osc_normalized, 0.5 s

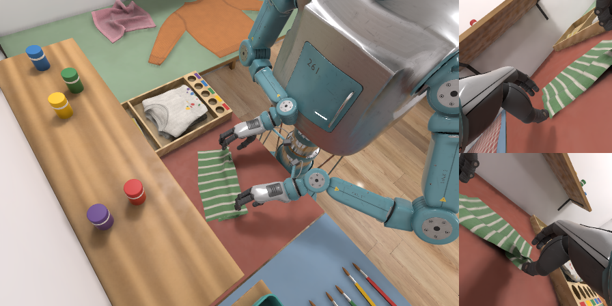R 319 -99 56, 35 -16 -92, 84 -39 38, 47, tips 15 16 124, 21 78 125, 4 77 125. L 409 92 58, 34 -16 -93, -84 39 -38, 46, tips 15 -16 124, 21 -78 125, 4 -77 125. Base. Camera 715 248 866, -39 -35 -85, -79 61 11

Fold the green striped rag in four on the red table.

[0.006, -0.003, 0.011, 0.007, 0.006, 0.002, 0.03, 0.000, 0.000, 0.000, 0.000, 0.000, 0.000, 0.000, 0.000, 0.000, 0.026, -0.012, 0.063, 0.049, 0.118, 0.000, 0.04, 0.000, 0.000, 0.000, 0.000, 0.007, 0.000, 0.000, 0.000, 0.000, 0.000, 0.000, 0.000]
